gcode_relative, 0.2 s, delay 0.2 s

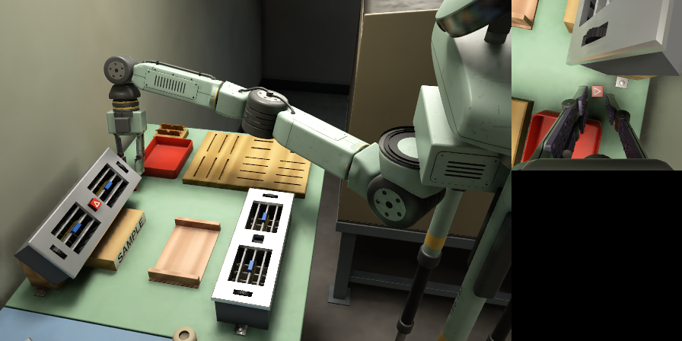R 872 -125 35, -7 35 -93, 98 19 0, 27. Base. Camera 364 687 706, 18 -78 -61, -98 -21 -2

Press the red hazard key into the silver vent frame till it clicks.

G91 G1 X-0.3 Y2.6 Z-6.1
M100 (base) 0.3 -0.1 0.0
